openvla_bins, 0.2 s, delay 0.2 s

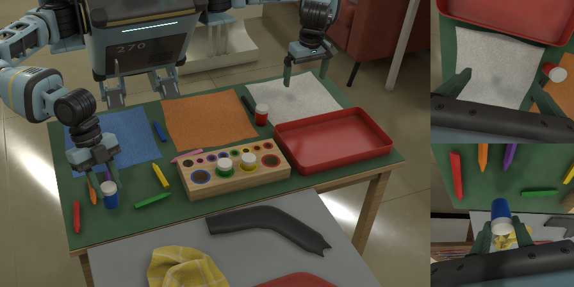R -252 106 1183, 28 90 34, 75 -43 51, 38. L 267 -195 1498, -1 75 67, -94 23 -27, 110. Base. Camera 1731, 1 -75 -67

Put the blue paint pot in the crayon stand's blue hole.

158 118 137 128 128 128 79 128 128 128 128 128 128 255 128 128 128
